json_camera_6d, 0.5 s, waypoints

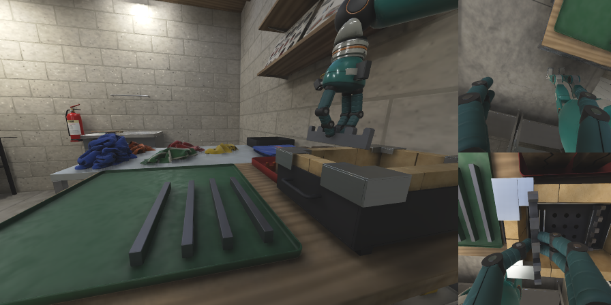R 241 -50 351, -7 98 18, 97 2 26, 5, tips 0 -10 145, 12 12 146, -12 12 146. L -414 -78 -91, 0 98 20, 90 -9 43, 126, tips 0 75 145, 12 -74 147, -12 -74 147. Base. Head -26 12. Camera 209, 0 -98 -20
{"right": {"position": [0.241, -0.050, 0.351], "rotation": [-0.248, -0.188, 0.950, 0.966, 0.022, 0.256], "gripper": 0.005, "thumb": [0.000, -0.010, 0.145], "index": [0.012, 0.012, 0.146], "middle": [-0.012, 0.012, 0.146]}, "left": {"position": [-0.414, -0.078, -0.091], "rotation": [-0.436, -0.175, 0.883, 0.900, -0.088, 0.427], "gripper": 0.126, "thumb": [0.000, 0.075, 0.145], "index": [0.012, -0.074, 0.147], "middle": [-0.012, -0.074, 0.147]}, "base": [0.000, 0.000, 0.000], "head": [-0.449, 0.202]}

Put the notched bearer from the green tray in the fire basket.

{"right": {"position": [0.240, -0.052, 0.350], "rotation": [-0.248, -0.187, 0.951, 0.966, 0.020, 0.256], "gripper": 0.000, "thumb": [0.000, 0.021, 0.126], "index": [0.012, -0.015, 0.131], "middle": [-0.012, -0.014, 0.132]}, "left": {"position": [-0.414, -0.077, -0.091], "rotation": [-0.436, -0.177, 0.882, 0.900, -0.089, 0.427], "gripper": 0.126, "thumb": [0.000, 0.075, 0.145], "index": [0.012, -0.074, 0.147], "middle": [-0.012, -0.074, 0.147]}, "base": [-0.002, -0.002, -0.045], "head": [-0.447, 0.201]}
